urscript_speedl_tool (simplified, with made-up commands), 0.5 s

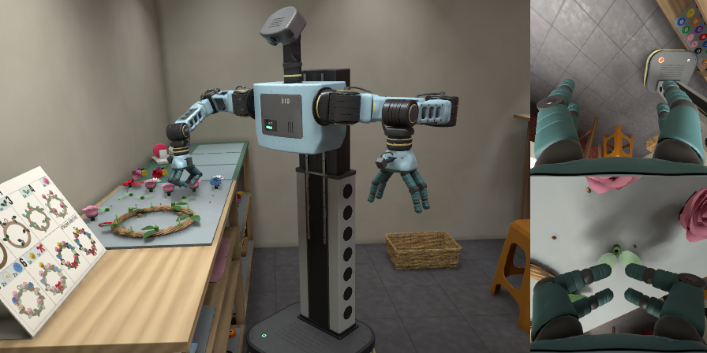R -324 457 1648, 7 99 -7, 67 0 74, 14, tips 19 -15 109, 19 15 109, -19 15 109, -19 -15 109. L 318 354 1070, 0 100 0, -68 0 74, 112, tips 19 66 131, 19 -66 131, -19 -66 131, -19 66 131. Base. Camera 513, -1 25 97, 100 5 0

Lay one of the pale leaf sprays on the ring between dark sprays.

right: speedl(in_tool([0.003, -0.004, 0.024, 0.00, 0.00, 0.00]), a=5)
right: rq_move(223)
right: set_thumb([0.000, 0.000, 0.000])
right: set_index([0.000, 0.000, 0.000])
right: set_middle([0.000, 0.000, 0.000])
right: set_ring([0.000, 0.000, 0.000])
left: speedl(in_tool([0.000, 0.000, 0.000, 0.00, 0.00, 0.00]), a=5)
left: rq_move(0)
left: set_thumb([0.000, 0.000, 0.000])
left: set_index([0.000, 0.000, 0.000])
left: set_middle([0.000, 0.000, 0.000])
left: set_ring([0.000, 0.000, 0.000])
set_base([0.000, 0.000, 0.000])
